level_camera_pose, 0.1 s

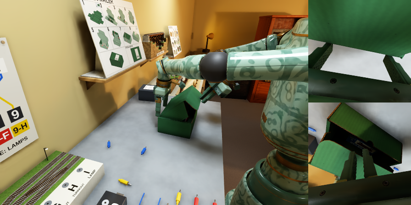R 235 323 747, -55 81 19, 30 41 -86, 14. L 41 382 757, -5 100 1, -34 0 -94, 104. Base. Camera 465, 0 42 91, 100 -1 0
R559581437445581519530541414014 L510595439495600501466500406104 B500500500

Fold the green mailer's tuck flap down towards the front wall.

R556585438453587516534535412014 L511596439495600501465499406104
